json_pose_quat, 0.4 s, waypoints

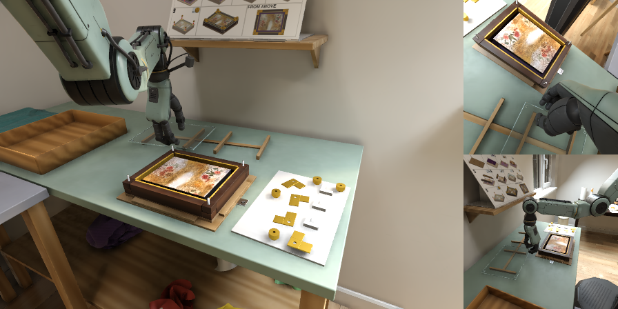R 485 481 88, 59 26 -76, -71 -28 -65, 29, tips 23 63 143, 27 110 150, 5 111 150, -13 45 71. Base. Camera 114 -280 411, 53 71 -46, 79 -61 -3
{"arm": {"position": [0.485, 0.481, 0.088], "rotation": [0.291, -0.778, 0.524, -0.186], "gripper": 0.029, "thumb": [0.023, 0.063, 0.143], "index": [0.027, 0.110, 0.150], "middle": [0.005, 0.111, 0.150], "ring": [-0.013, 0.045, 0.071]}, "base": [0.000, 0.000, 0.000]}

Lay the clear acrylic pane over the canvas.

{"arm": {"position": [0.439, 0.541, 0.073], "rotation": [0.320, -0.817, 0.447, -0.175], "thumb": [0.022, 0.062, 0.142], "ring": [-0.013, 0.044, 0.071]}}
